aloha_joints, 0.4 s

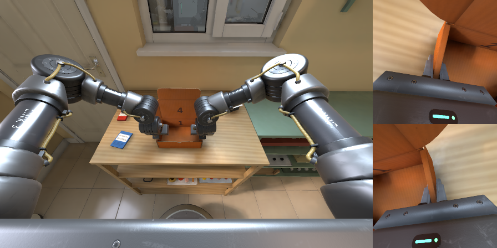R joints 95 6 -121 106 -64 -30 10, 539 -77 28, 46 -1 -89, -1 -100 0, 9. L joints 96 16 -123 111 -59 -32 1, 540 143 27, 45 -1 -89, -1 -100 0, 9. Torso joints 727. Base. Head 0 50. Camera 128 0 598, 64 0 -77, 0 -100 0
[1.673, 0.288, -2.144, 1.943, -1.035, -0.560, 0.022, 0.08, 1.663, 0.097, -2.110, 1.846, -1.114, -0.516, 0.174, 0.08, 0.727, 0.000, 0.000, 0.000, 0.000, 0.873]

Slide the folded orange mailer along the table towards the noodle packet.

[1.666, 0.287, -2.146, 1.941, -1.032, -0.567, 0.021, 0.27, 1.656, 0.096, -2.113, 1.844, -1.112, -0.523, 0.174, 0.28, 0.727, 0.000, 0.000, 0.001, 0.001, 0.873]
